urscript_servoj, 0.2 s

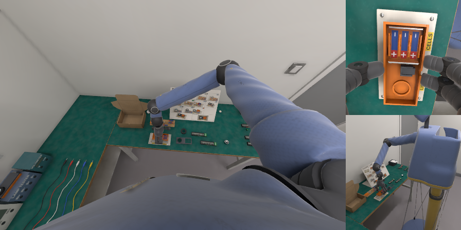R joints 75 12 -115 106 -66 -21 12, 530 60 50, -1 0 -100, -99 16 1, 51, tips 0 -38 165, 15 36 165, -15 36 165. Torso joints 890. Base. Head -5 55. Camera 130 -9 934, 57 -5 -82, -9 -100 0
servoj([1.3157, 0.2179, -2.0155, 1.8504, -1.1554, -0.3722, 0.2051])
rq_move(169)
set_thumb([0.000, -0.038, 0.165])
set_index([0.015, 0.036, 0.165])
set_middle([-0.015, 0.036, 0.165])
set_torso([0.890])
set_base([0.000, 0.000, 0.0000])
set_head([-0.0866, 0.9601])

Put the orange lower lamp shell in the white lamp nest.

servoj([1.3078, 0.2144, -2.0165, 1.8419, -1.1478, -0.3811, 0.2031])
rq_move(194)
set_thumb([0.000, -0.031, 0.163])
set_index([0.015, 0.030, 0.164])
set_middle([-0.015, 0.030, 0.164])
set_base([0.000, 0.000, 0.0002])
